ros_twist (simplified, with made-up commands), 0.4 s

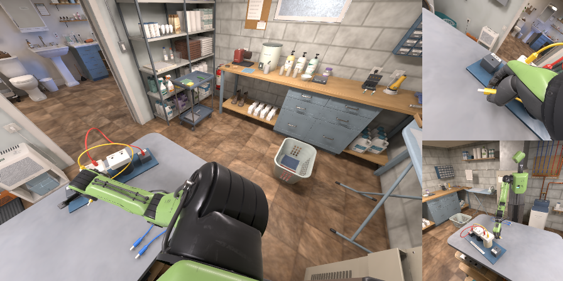R 655 -239 62, 3 9 -100, 94 -35 0, 8, tips 14 34 124, 24 58 126, 6 58 125, -10 43 56. Base. Head -77 44. Camera 68 -80 696, 16 -70 -69, -98 -22 0

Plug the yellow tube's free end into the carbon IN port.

twist: {linear: {x: -0.047, y: -0.010, z: 0.053}, angular: {x: -0.19, y: 0.17, z: 0.22}}
gripper: {position: 0.000}
thumb: {thumb_x: 0.000, thumb_y: 0.000, thumb_z: 0.000}
index: {index_x: 0.000, index_y: 0.000, index_z: 0.000}
middle: {middle_x: 0.000, middle_y: 0.000, middle_z: 0.000}
ring: {ring_x: 0.000, ring_y: 0.000, ring_z: 0.000}
cmd_vel: {linear: {x: 0.000, y: 0.000}, angular: {z: 0.000}}
head: {pan: 0.00, tilt: 0.00}
